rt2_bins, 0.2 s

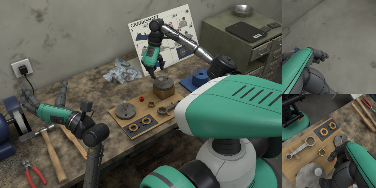R 584 -223 174, -1 -34 -94, -22 92 -33, 29, tips 15 16 125, 15 77 125, 6 43 74, -10 40 66, -22 39 60. L 507 304 422, 94 -31 17, -29 -95 -11, 96, tips 15 12 123, 21 -106 124, 4 -106 125, -13 -107 122, -28 -104 102. Base. Camera -171 461 938, 60 -46 -66, -63 -77 -3

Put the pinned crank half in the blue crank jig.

0 129 126 124 128 128 128 178 128 128 128 128 128 128 128 128 128 128 128 128 128 128 128 128 128 128 128 128 128 0 128 128 128 128 128 128 128 128 128 128 128 128 128 128 128 128 128 128
